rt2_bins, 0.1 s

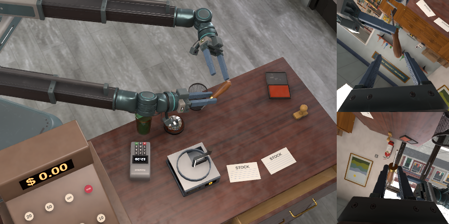R 981 92 202, 78 57 -25, -62 74 -26, 24. L 985 162 252, 51 -86 -4, 64 41 -65, 61. Camera 1057 -822 1607, -12 50 -86, 95 32 5

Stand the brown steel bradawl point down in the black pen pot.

0 126 129 130 130 128 128 255 129 128 129 127 128 128 61
